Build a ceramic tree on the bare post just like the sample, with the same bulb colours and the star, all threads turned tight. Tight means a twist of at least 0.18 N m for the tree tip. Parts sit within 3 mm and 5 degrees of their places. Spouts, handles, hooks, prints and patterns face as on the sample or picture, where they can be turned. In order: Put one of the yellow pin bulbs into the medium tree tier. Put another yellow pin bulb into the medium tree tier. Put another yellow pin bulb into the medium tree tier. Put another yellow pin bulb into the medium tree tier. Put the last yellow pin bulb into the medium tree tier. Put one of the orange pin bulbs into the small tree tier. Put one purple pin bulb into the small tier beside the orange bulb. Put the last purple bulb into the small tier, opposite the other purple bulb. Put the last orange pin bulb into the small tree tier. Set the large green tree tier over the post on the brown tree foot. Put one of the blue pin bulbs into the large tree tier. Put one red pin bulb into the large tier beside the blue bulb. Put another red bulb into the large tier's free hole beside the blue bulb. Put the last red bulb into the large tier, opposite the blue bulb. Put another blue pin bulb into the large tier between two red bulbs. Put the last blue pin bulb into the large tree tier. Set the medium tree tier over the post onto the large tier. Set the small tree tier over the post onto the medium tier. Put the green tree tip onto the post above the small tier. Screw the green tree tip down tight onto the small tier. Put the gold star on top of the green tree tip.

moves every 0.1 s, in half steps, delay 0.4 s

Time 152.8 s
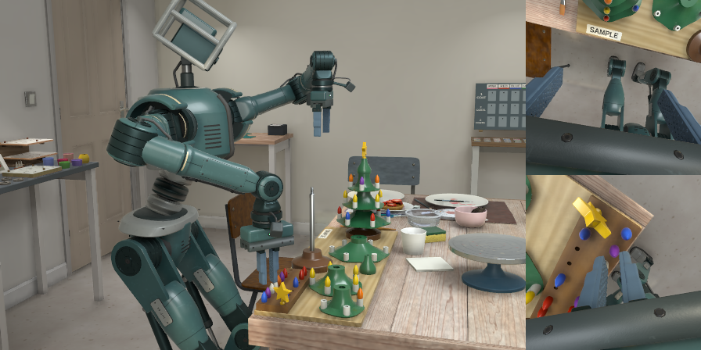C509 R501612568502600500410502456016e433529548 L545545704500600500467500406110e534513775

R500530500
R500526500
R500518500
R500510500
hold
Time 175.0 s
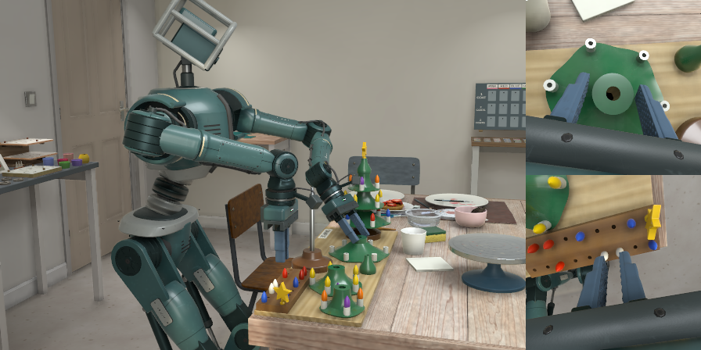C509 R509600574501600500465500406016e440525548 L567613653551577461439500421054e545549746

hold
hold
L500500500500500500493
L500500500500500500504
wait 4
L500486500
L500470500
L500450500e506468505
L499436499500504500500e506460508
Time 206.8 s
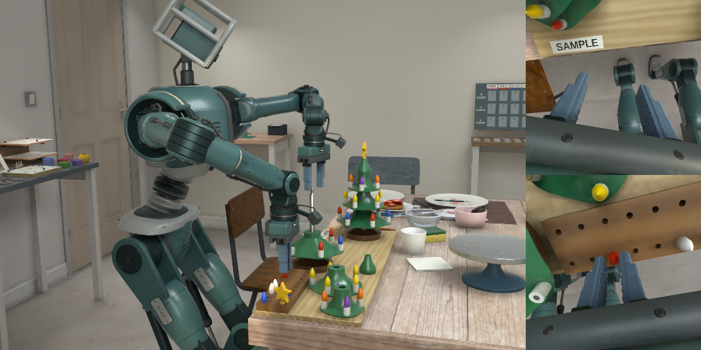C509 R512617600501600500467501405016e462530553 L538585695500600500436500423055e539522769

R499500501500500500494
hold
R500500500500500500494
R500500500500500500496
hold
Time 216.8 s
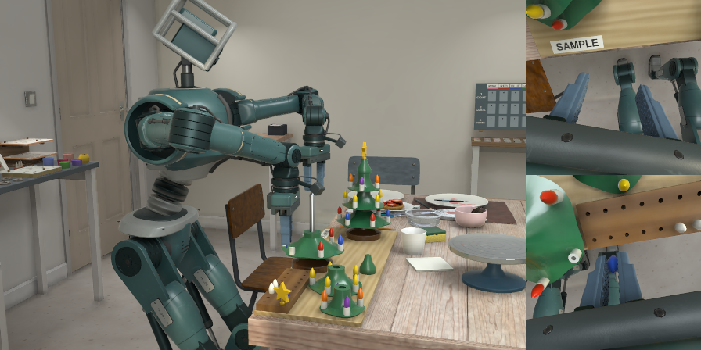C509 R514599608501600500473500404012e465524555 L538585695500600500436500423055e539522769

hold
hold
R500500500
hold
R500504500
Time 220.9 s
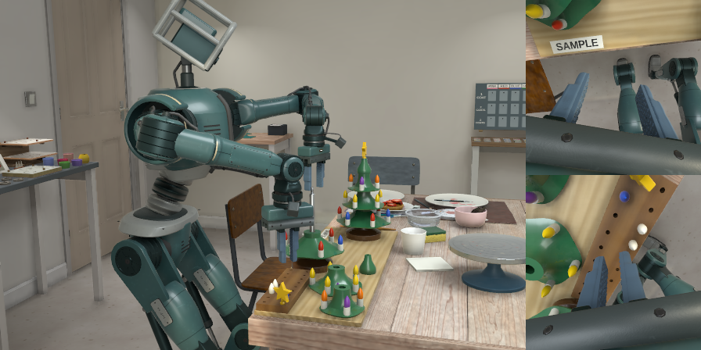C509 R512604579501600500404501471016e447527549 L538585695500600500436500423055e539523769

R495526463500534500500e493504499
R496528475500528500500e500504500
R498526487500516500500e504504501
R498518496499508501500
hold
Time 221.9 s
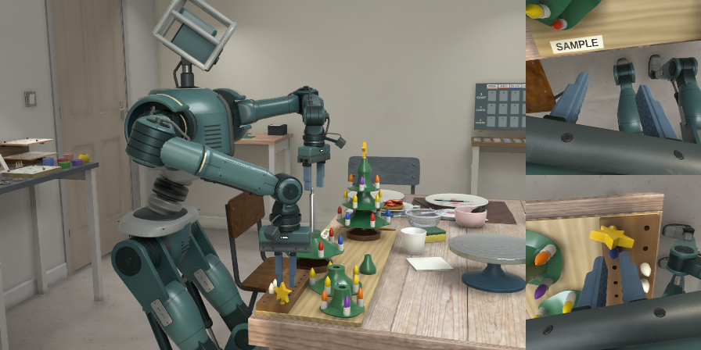C509 R510612564501600500401501517016e442530548 L538585695500600500436500423055e539523769

R500526500
R499528501
R499522501
R500514500
R501506499
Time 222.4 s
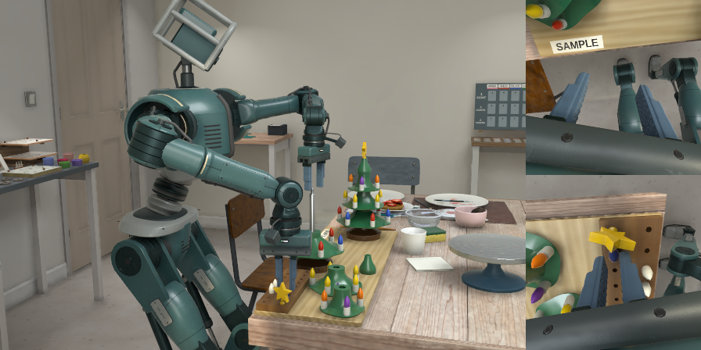C509 R510615565501600500401501516016e443530549 L538585695500600500436500423055e539523769

hold
hold
R500500500501500499494
hold
R500500500500500500495
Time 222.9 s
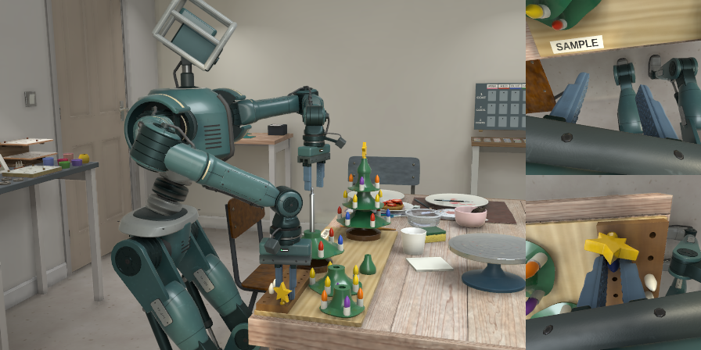C509 R510619565501600500401501516016e444532549 L538585695500600500436500423055e539523769

hold
hold
hold
R500482500
R500464503
R498452517500496500500
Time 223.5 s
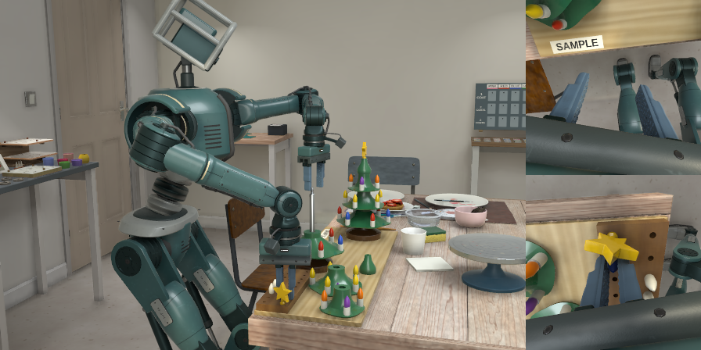C509 R510619565501600500401501516012e444532549 L538585695500600500436500423055e539523769

R498448536500492500500
R496448564500486500500
R493456585501484501500
R493464598501482501500e536480508
R493470604500482500500
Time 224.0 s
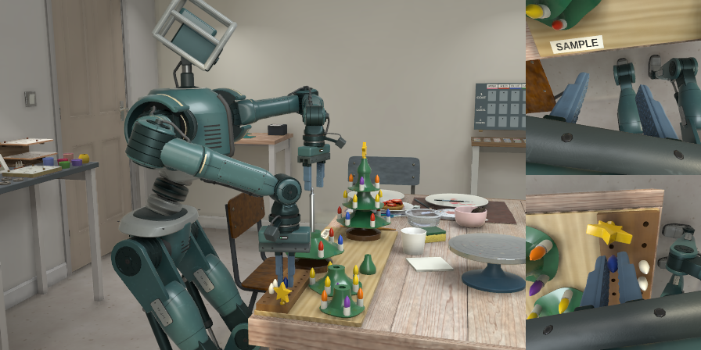C509 R510611567502600500401502514012e442530548 L538585695500600500436500423055e539523769

R492472605500482500500
R493472604501482501500
R494472602501482501500
R496472604500484500500e575478530
R501472603500482500500e585474543
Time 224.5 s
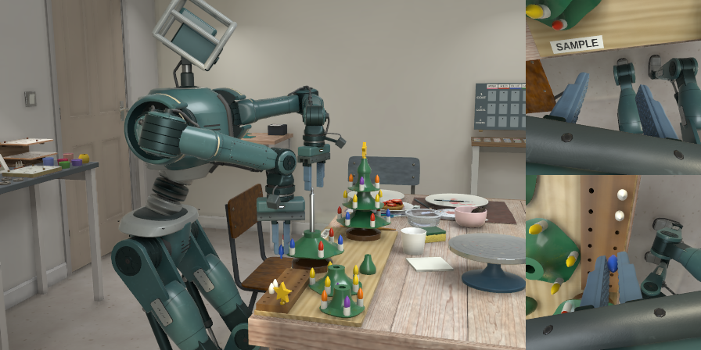C509 R509601592502600500400502498012e448526550 L538585695500600500436500423055e539522769

R510472603500482500500
R522474598501482501500
R535474590503484500500
R548478578501484499500
R558484568501484499500
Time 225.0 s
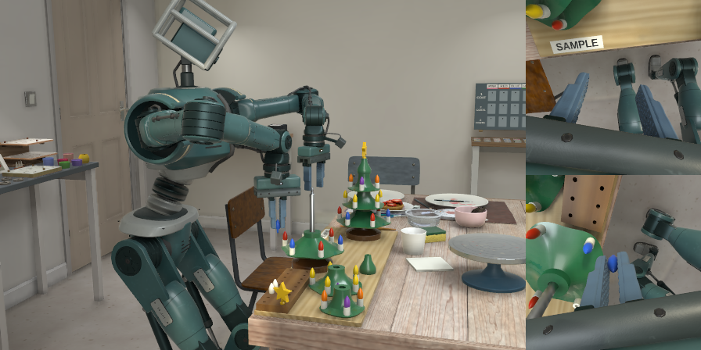C509 R508593621501600500402501481012e468520557 L538585695500600500436500423055e539522769

R560506556500486500500
R555528547500486500500e545516551
R537552531501486499500e532524536
R521562516501488499500
R509552505
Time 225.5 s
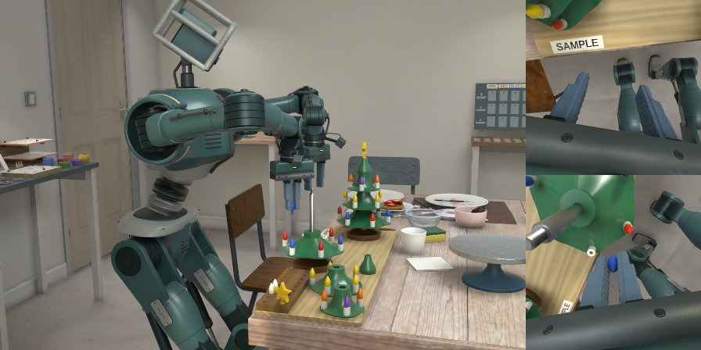C509 R521587643501600500406501466012e489518574 L538585695500600500436500423055e539523769

R503534503501496499500
R500516500
R499504499500500500500
hold
R500500500
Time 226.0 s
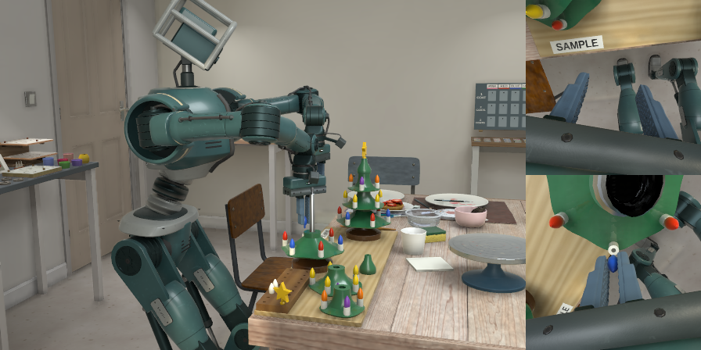C509 R528600649501600501410501457012e497524583 L538585695500600500436500423055e539522769

hold
R500504500
R500508500
R500510500
R500510500
R500512500
R500512500
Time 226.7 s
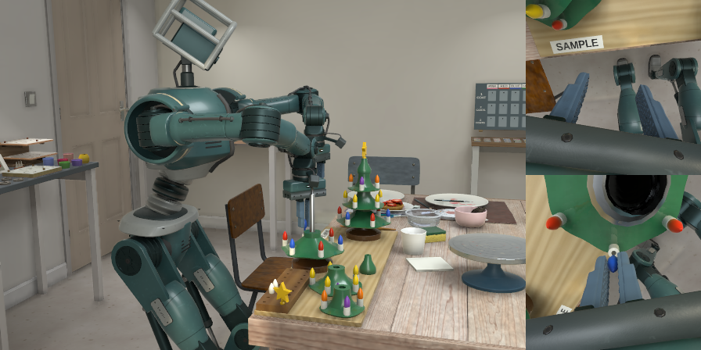C509 R528602649501600501410501457012e498526583 L538585695500600500436500423055e539522769

R500512500
R500512500
R500508500
hold
hold
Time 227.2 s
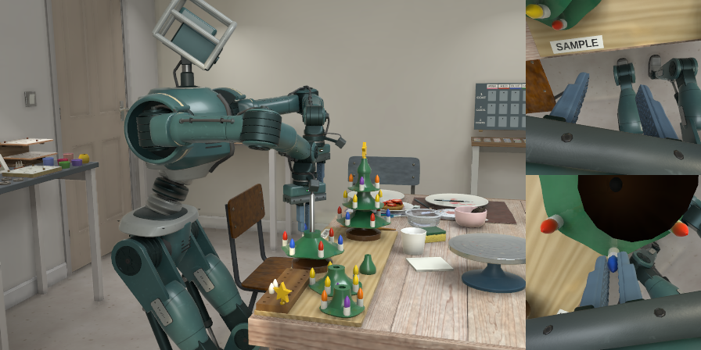C509 R528605649501600501410501457012e498527584 L538585695500600500436500423055e539522769

R500500500500500500510
R500500500500500500504
R500496500
R500480500
R499460499
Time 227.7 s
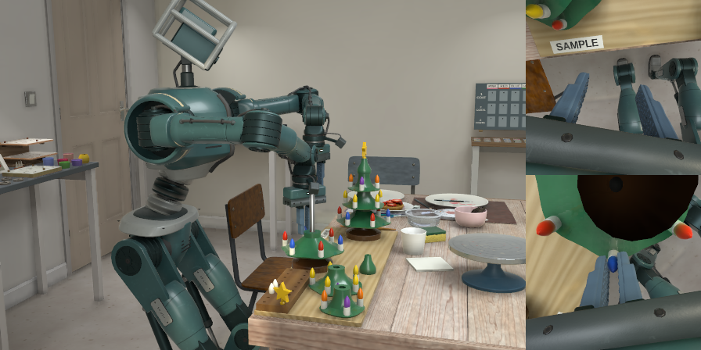C509 R528606649501600501410501457012e498528584 L538585695500600500436500423055e539522769

R501442496
R502432491500500500535
R505432480
R508438470
R510454458
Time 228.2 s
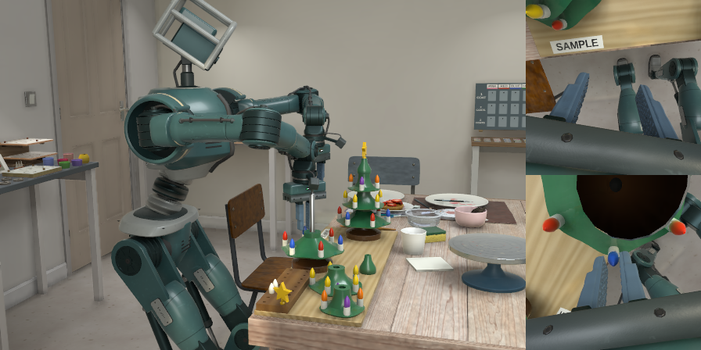C509 R528602649501600501410501457016e497526583 L538585695500600500436500423055e539522769

R513474447
R516494434
R520510424e468502466
R524526414
R525536409
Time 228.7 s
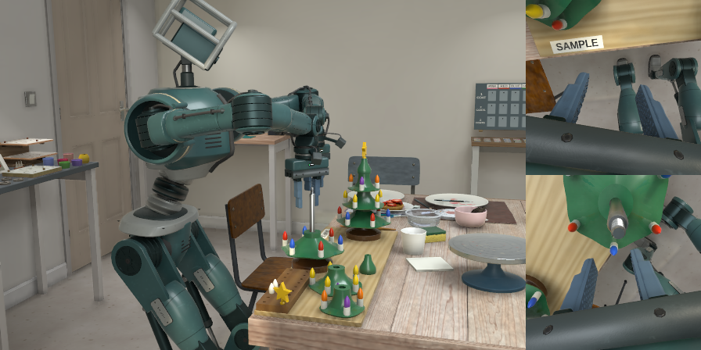C509 R529585643501600501410502457044e492518578 L538585695500600500436500423055e539522769

R523540405
R523542405
R525542407
R525540409
R520540421
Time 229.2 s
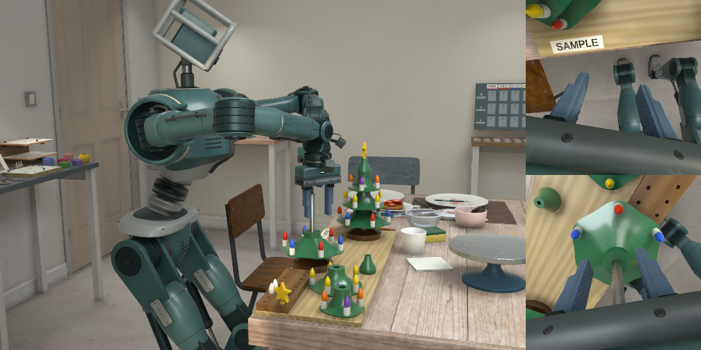C509 R535589621501600501410501457051e483520567 L538585695500600500436500423055e539523769

R515536438
R508530464
R503522484
R501512496
hold
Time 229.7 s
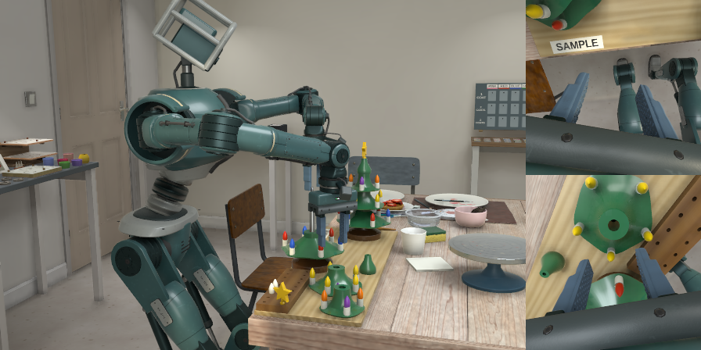C509 R541600596501600501410501457051e476528561 L538585695500600500436500423055e539523769

hold
R500502503
R500514503
R500528500
R500534500e509506505
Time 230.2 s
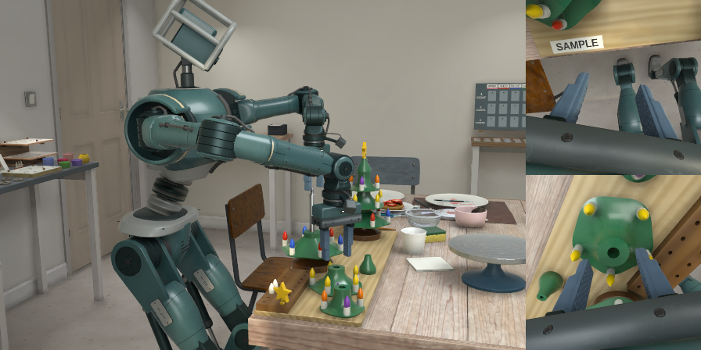C509 R542605591501600501410501457051e475530561 L538585695500600500436500423055e539523769

R500532500e504508504
R500522500
R500514500
hold
hold
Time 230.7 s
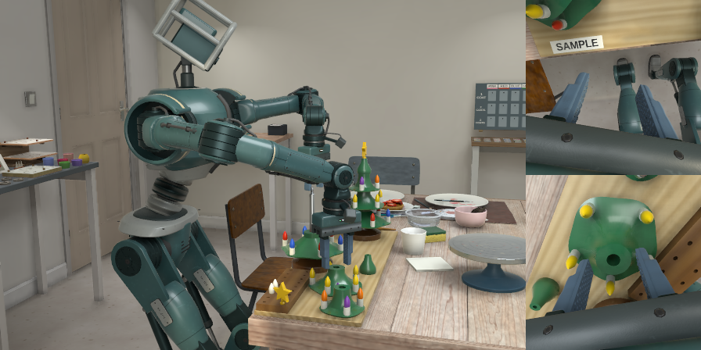C509 R542611591501600500410501457051e476532562 L538585695500600500436500423055e539523769

R500500500500500500493
hold
hold
R500500500500500500493
hold
R500500500500500500493
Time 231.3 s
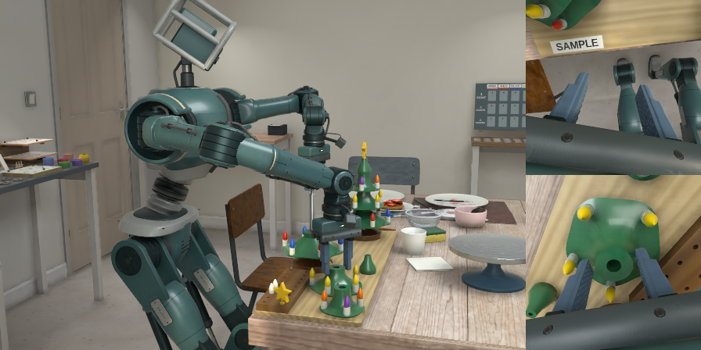C509 R542614591501600500410501457049e477533562 L538585695500600500436500423055e539522769

hold
hold
R500500500500500500504
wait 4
R500486500
R500470500
R500448500
R499432501500502500500
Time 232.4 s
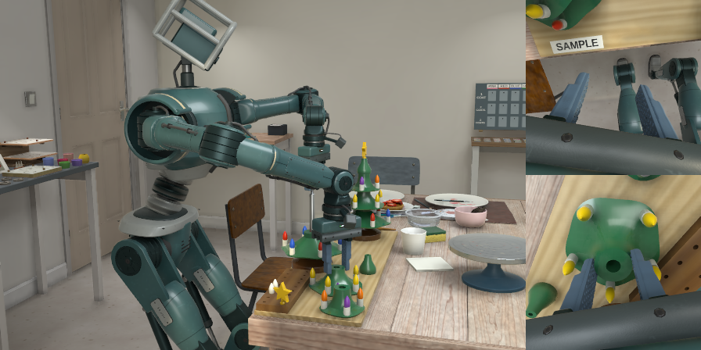C509 R542614591501600500410501457040e477533562 L538585695500600500436500423055e539522769

R501412501500504500500
R500398500500506500500
R499392504500506500500
R498394509500506500500e496450504 L500500500
R495400517500506500500e496448507
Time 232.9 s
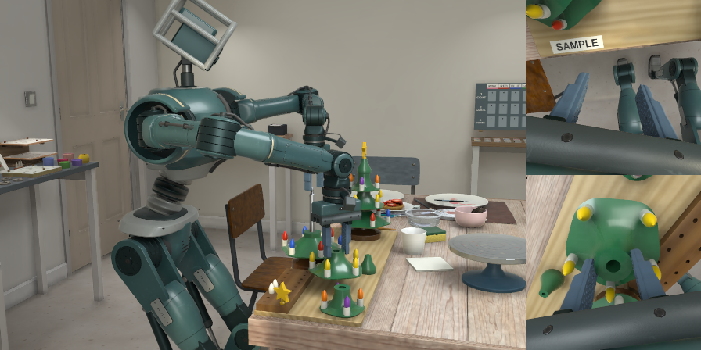C509 R542601591501600500409501458040e475529561 L538585695500600500436500423055e539522769

R493406529500506500500
R490418544500506500500
R486430557
R480444573500504500500
R475454588501506501500
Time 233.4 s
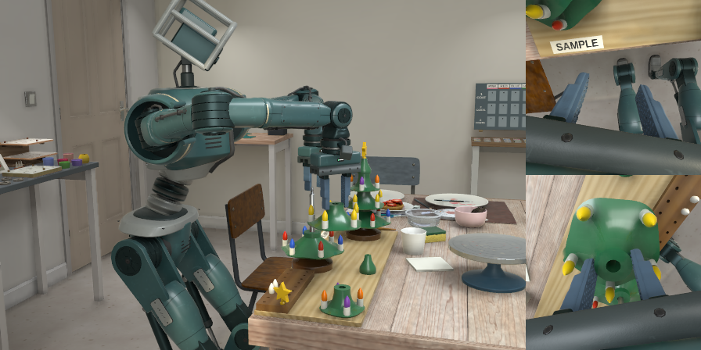C509 R541573594502600501407502463040e473516561 L538585695500600500436500423055e539522769

R474464595501508501500
R474474595500506500500
R476492583500504500500e524476533
R481506566500504500500
R488518537
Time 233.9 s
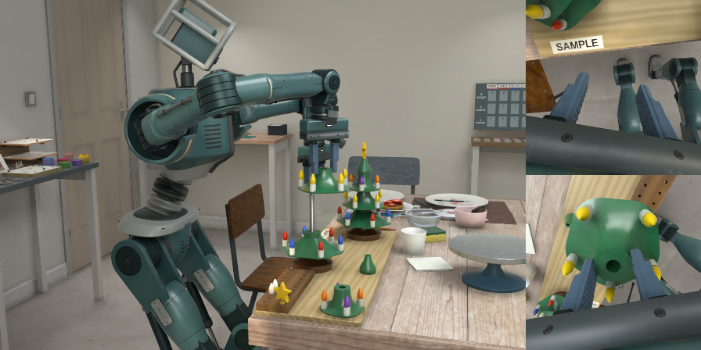C509 R536556613501600501405501468040e476507566 L538585695500600500436500423055e539522769

R496520513
R499514501
hold
hold
hold
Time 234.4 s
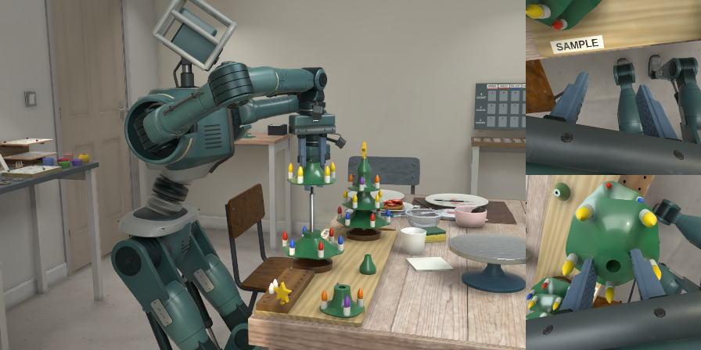C509 R531557631501600500404501471040e482503573 L538585695500600500436500423055e539522769

R501502499501502501500
R501504499
R500508500
R500510500
R500510500
R500508500
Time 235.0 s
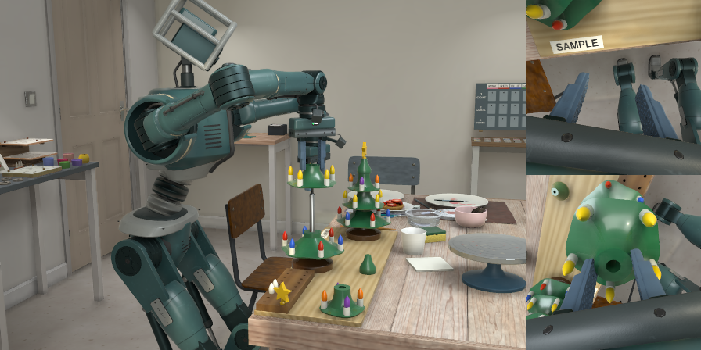C509 R531558631501600501404501472040e483504573 L538585695500600500436500423055e539522769

R500510500
R499510501
R499510501
R500510500
R500510500
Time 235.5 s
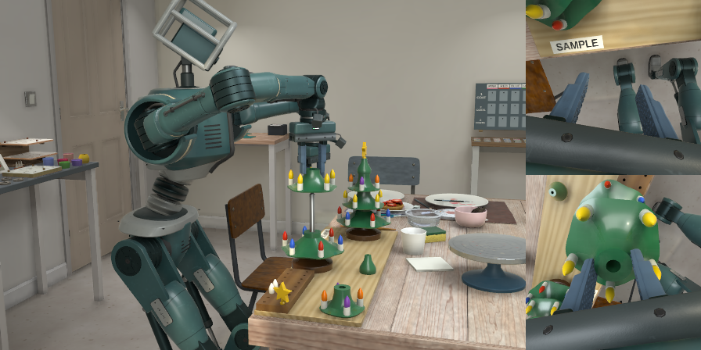C509 R531561631501600501404501472040e483505573 L538585695500600500436500423055e539522769

R500510500
R500508500
R500504500
hold
hold
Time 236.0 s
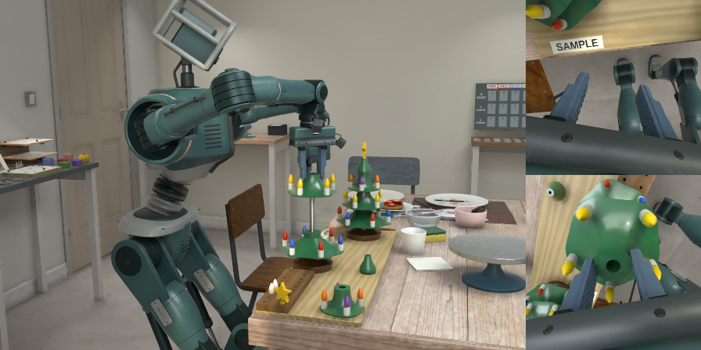C509 R531564631501600501404501472040e483507572 L538585695500600500436500423055e539522769

R500512500
R500526500
R500538500
R500546500
R500552500
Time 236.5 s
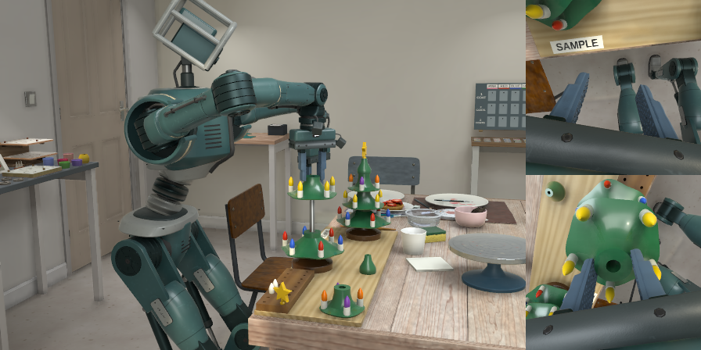C509 R531565631501600501404501472040e484507572 L538585695500600500436500423055e539522769

R500554500e506516500
R499552501e506516500
R499548501
R500538500
R501526499
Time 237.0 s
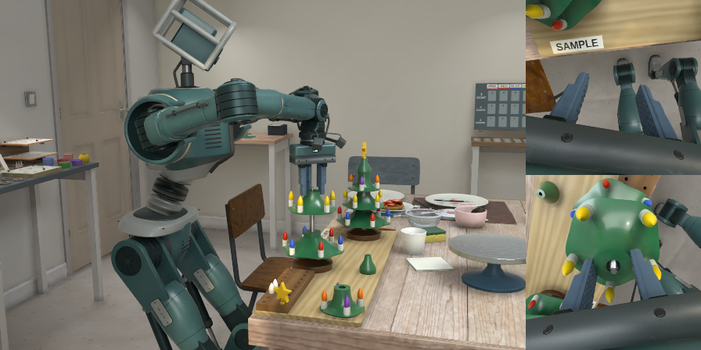C509 R531576631500600501404501472040e485513572 L538585695500600500436500423055e539522769

R499514499
R500506500
R500502500
hold
hold
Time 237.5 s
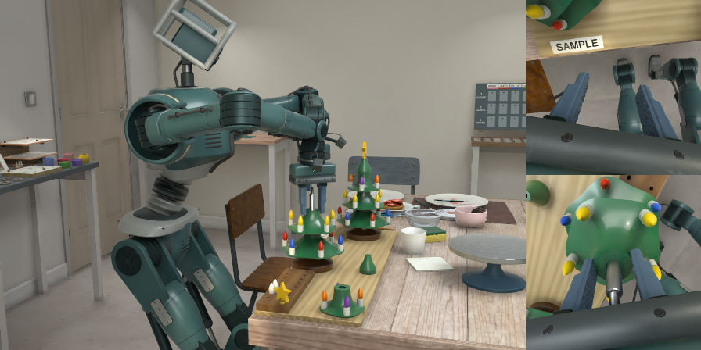C509 R531588631500600501404501472040e487517572 L538585695500600500436500423055e539522769

R500500500500500500510
hold
hold
hold
R500492500
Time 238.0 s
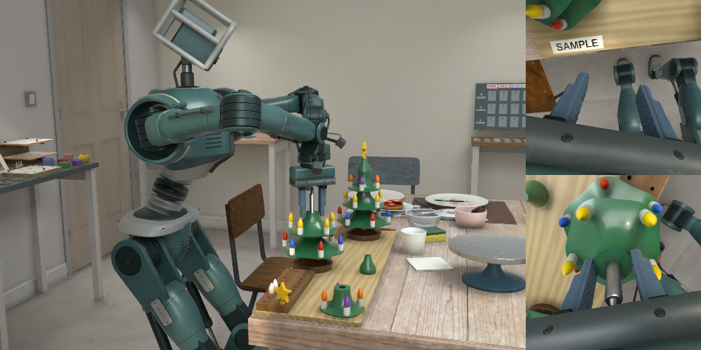C509 R531589631501600501404501472040e487518572 L538585695500600500436500423055e539522769

R500478500
R505470491
R514474478500498500500
R525488460500494500495
R536506441500490500500
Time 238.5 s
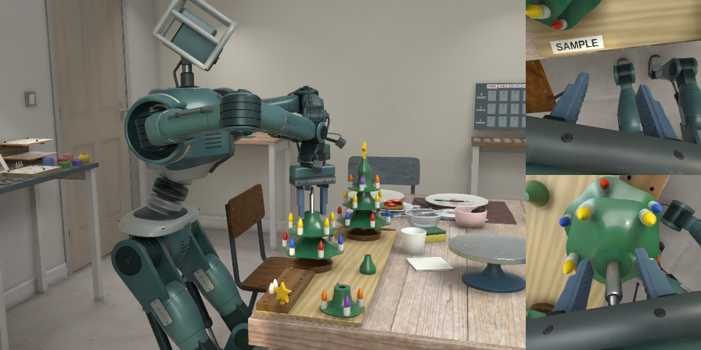C509 R531588631501600501404501472050e487518572 L538585695500600500436500423055e539522769

R537518423500490500500
R531524412500488500500
R520526405499486499500
R513526404499488499500e470514473
R506526403499488499500e469512475
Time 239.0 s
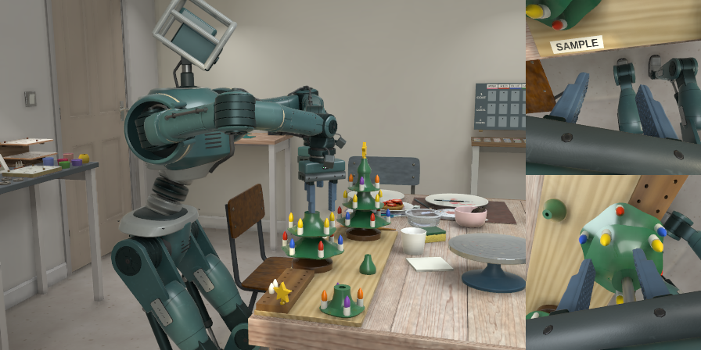C509 R538585620501600501405501467045e484517569 L538585695500600500436500423055e539522769

R502526402500486500500e466514475
R500526404500486500500
R499526402499488499500
R497526404499488499500
R497524404500488500500
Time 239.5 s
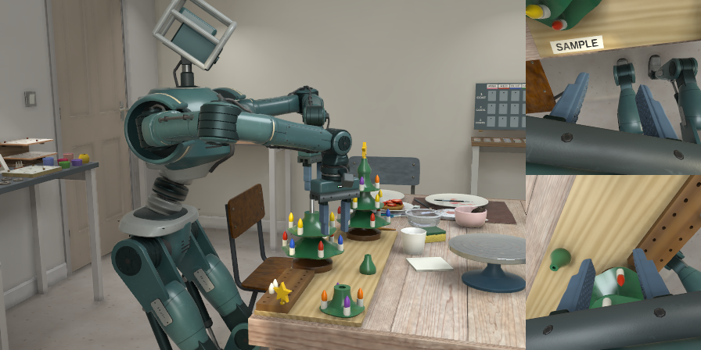C509 R541592594501600501410501456045e476522562 L538585695500600500436500423055e539522769

R499524414500488500500
R500526428499490499500
R499526451497492500500
R499524475
R500516492
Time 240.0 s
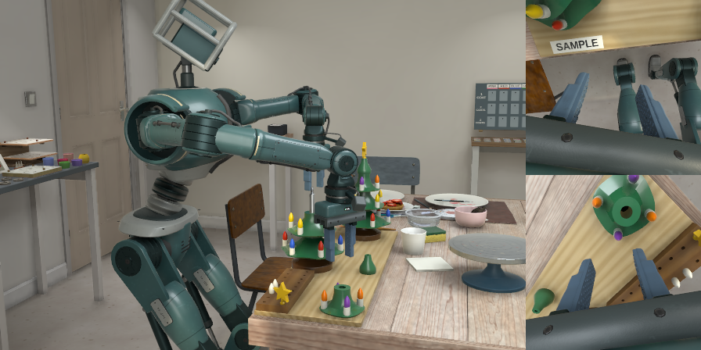C509 R541599567501600501416501446045e468527557 L538585695500600500436500423055e539523769

R501508499
hold
R500500500
hold
R500506500
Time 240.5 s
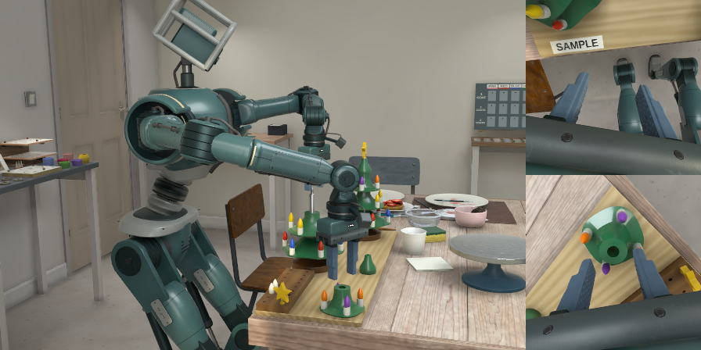C509 R540605558501600500419501442045e467531556 L538585695500600500436500423055e539523769

R500522500
R500532500
R500534500
R500528503
R499518501e506500503
R500508500
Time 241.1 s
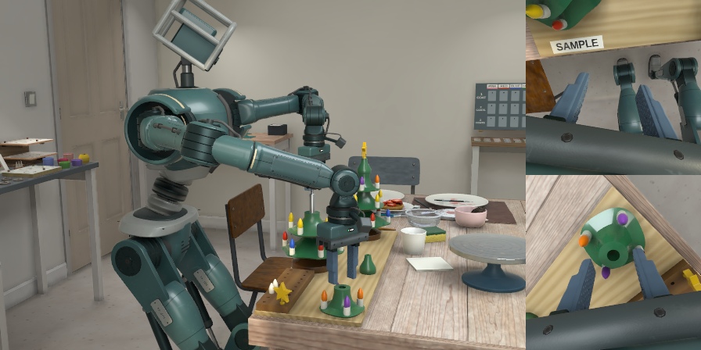C509 R540608558501600499419500442045e468532556 L538585695500600500436500423055e539523769

hold
hold
R500500500500498500493
hold
R500500500500500500493
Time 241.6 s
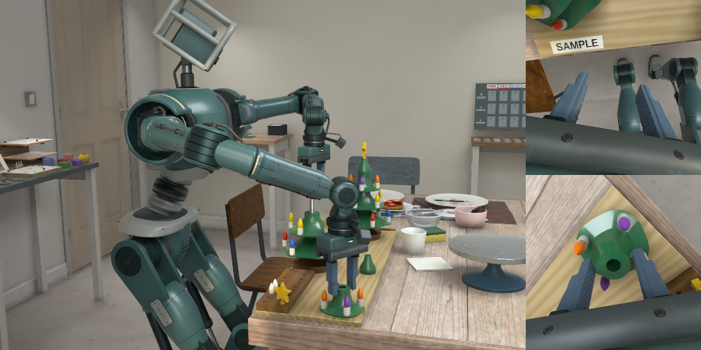C509 R540613558501600499419500442045e469533557 L538585695500600500436500423055e539523769

hold
R500500500500500500493
hold
hold
hold
R500486500
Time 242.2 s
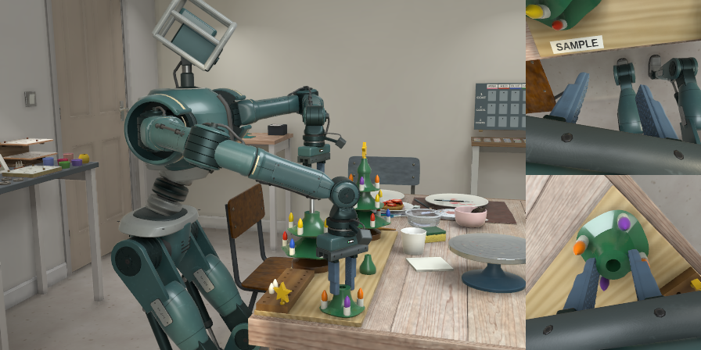C509 R540613558501600499419500441035e469534557 L538585695500600500436500423055e539523769

R499470501
R501456514501504499500
R502448528500506500500
R503440551500508500500
R502434569500510500500
R502434579500512500500
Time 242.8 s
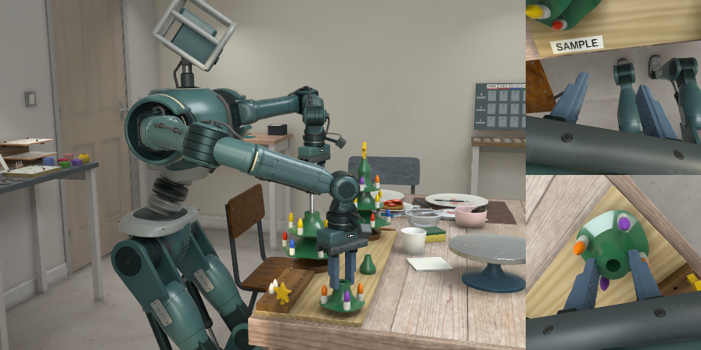C509 R540609558501600500419501442035e469532557 L538585695500600500436500423055e539523769

R502434582501514501500
R502436579501514501500
R502436579500512500500
R502436579500512500500e522462520
R502436579501512501500e524458524
